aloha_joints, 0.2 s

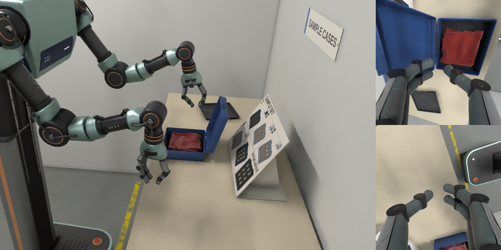R joints 20 -7 90 -7 -110 -165, 516 -196 155, 0 0 -100, -97 25 0, 17, tips 0 -18 146, 12 17 147, -12 17 147. L joints 28 3 92 2 -106 5, 595 263 233, 24 2 -97, -97 -9 -24, 17, tips 0 18 145, 12 -17 147, -12 -17 147. Torso joints 848. Base. Camera 725 -1075 845, -10 87 -47, 99 15 5
[0.491, 0.058, 1.607, 0.037, -1.850, 0.085, 0.14, 0.000, 0.018, 0.145, 0.012, -0.017, 0.147, -0.012, -0.017, 0.147, 0.351, -0.117, 1.574, -0.120, -1.927, -2.885, 0.14, 0.000, -0.018, 0.146, 0.012, 0.017, 0.147, -0.012, 0.017, 0.147, 0.848, 0.000, 0.000, 0.000]

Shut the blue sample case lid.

[0.495, 0.048, 1.602, 0.027, -1.850, 0.084, 0.14, 0.000, 0.018, 0.145, 0.012, -0.017, 0.147, -0.012, -0.017, 0.147, 0.354, -0.108, 1.567, -0.109, -1.924, -2.884, 0.14, 0.000, -0.018, 0.146, 0.012, 0.016, 0.147, -0.012, 0.017, 0.147, 0.848, 0.000, 0.001, 0.000]
